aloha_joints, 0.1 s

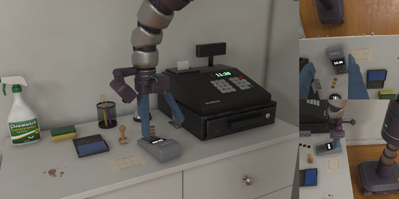R joints -38 18 8 17 -12 19 24, 558 284 102, 1 0 -100, -12 99 0, 116. Torso joints 299. Camera -186 579 480, 88 -36 -32, -39 -92 -4
[-0.657, 0.310, 0.145, 0.302, -0.204, 0.328, 0.414, 1.00, 0.299]

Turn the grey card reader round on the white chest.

[-0.655, 0.314, 0.147, 0.300, -0.204, 0.326, 0.408, 1.00, 0.299]
